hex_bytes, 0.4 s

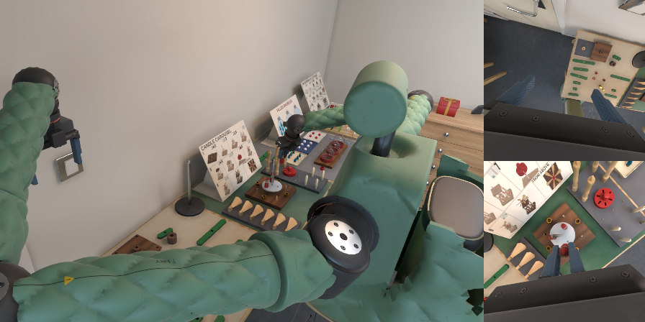R 247 809 1457, -16 95 28, 88 1 48, 17. L -434 476 731, 0 100 0, 52 0 86, 110. Base. Camera 1051, 3 50 86, 100 -6 0

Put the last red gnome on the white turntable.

6DA80AB56800800800FFF802804800800800800000800800800
